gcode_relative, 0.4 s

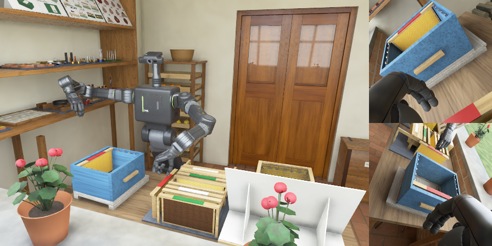R 359 -362 371, 0 0 -100, 34 94 0, 28, tips 15 25 124, 23 67 126, 7 68 125, -10 40 66, -21 39 59. L 535 326 187, 0 -6 -100, -2 100 -6, 27, tips 15 -26 124, 23 -68 126, 7 -68 125, -10 -40 66, -22 -40 59. Base. Camera 1606 874 785, -89 -37 -27, -38 92 1

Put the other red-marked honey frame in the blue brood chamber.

T1 G91 G1 X0.2 Y-0.3 Z-0.1 A0.0 B0.0 C0.0 S27.4
T2 G91 G1 X0.1 Y4.9 Z-15.2
